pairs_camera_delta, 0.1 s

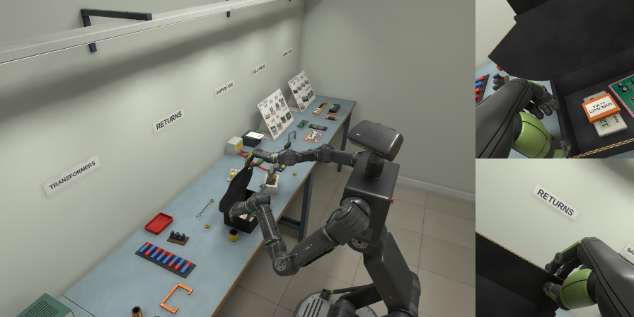R 53 31 1697, -65 53 55, -65 -76 -4, 0, tips 17 39 124, 28 52 125, 5 52 124, -13 51 122, -27 50 109. L 22 291 1628, 8 71 70, 92 21 -33, 45, tips 15 -17 125, 21 -77 125, 4 -77 125, -12 -78 122, -28 -80 109. Base. Camera 1185, -1 -86 -52

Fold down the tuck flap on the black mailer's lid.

R: position x=+0 y=+19 z=+9 rotation rx=+3.6 ry=-3.0 rz=+5.0 thumb thumb_x=+1 thumb_y=+26 thumb_z=-12 index index_x=-9 index_y=-16 index_z=-8 middle middle_x=+0 middle_y=-5 middle_z=-3 ring ring_x=+1 ring_y=-5 ring_z=-3 little little_x=-1 little_y=+1 little_z=+0 | L: position x=+1 y=+8 z=+5 rotation rx=-0.1 ry=-0.2 rz=+0.2 grip=+1 thumb thumb_x=-1 thumb_y=+1 thumb_z=+0 index index_x=+1 index_y=+0 index_z=+0 middle middle_x=-1 middle_y=+0 middle_z=+0 ring ring_x=+0 ring_y=+0 ring_z=+0 little little_x=+0 little_y=+0 little_z=+0
